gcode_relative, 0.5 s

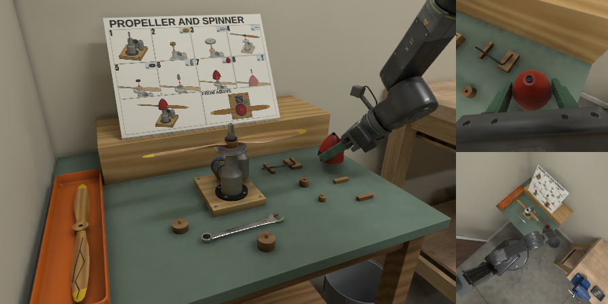R 638 -103 43, 59 39 -70, 55 -84 0, 66. Base. Camera 17 411 396, 85 -32 -42, -35 -94 -1

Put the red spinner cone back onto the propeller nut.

G91 G1 X-0.4 Y0.3 Z14.0 A0.0 B0.0 C0.0 S55.9
